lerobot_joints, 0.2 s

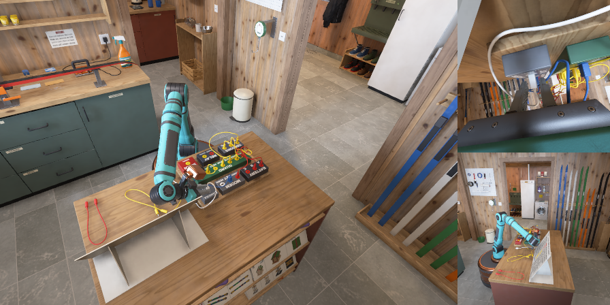R joints 12 16 94 51 107 -125, 717 32 79, -32 83 -46, -93 -36 1, 24. Base. Camera 1442 -65 979, -71 20 -67, 23 97 4
{"j1.pos": 11.8, "j2.pos": 16.4, "j3.pos": 94.2, "j4.pos": 50.9, "j5.pos": 106.7, "j6.pos": -124.6, "grip.pos": 22, "forward.pos": 0.0, "left.pos": 0.0, "turn_left.pos": 0.0}

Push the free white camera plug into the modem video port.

{"j1.pos": 12.6, "j2.pos": 16.6, "j3.pos": 92.3, "j4.pos": 51.0, "j5.pos": 108.4, "j6.pos": -123.6, "grip.pos": 22, "forward.pos": 0.1, "left.pos": 0.1, "turn_left.pos": 0.0}
